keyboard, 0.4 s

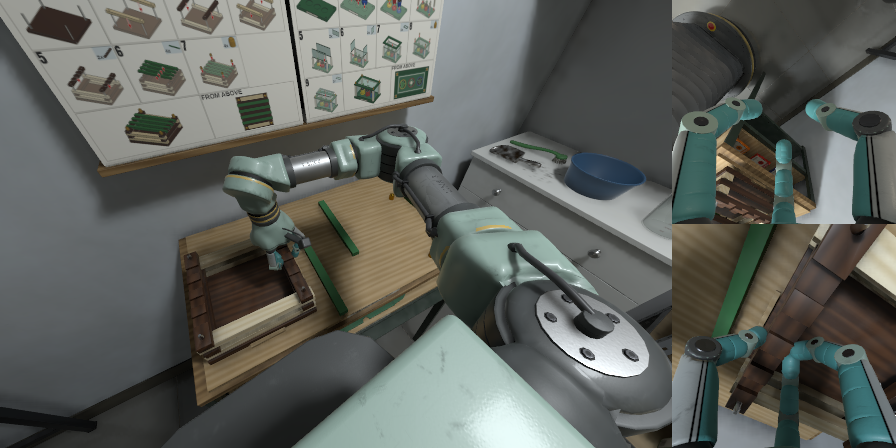R -127 484 354, 8 100 5, -88 9 -47, 20, tips 0 -26 146, 6 12 141, -6 12 141. L -486 418 -80, 0 100 0, -95 0 -30, 49, tips 0 33 147, 28 -17 146, -28 -16 147. Base. Head -34 46. Camera 715, 0 72 70, 100 0 0

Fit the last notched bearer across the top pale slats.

R> z38 thumb 0 -17 5 index 23 11 6 middle -23 11 6 L> x1
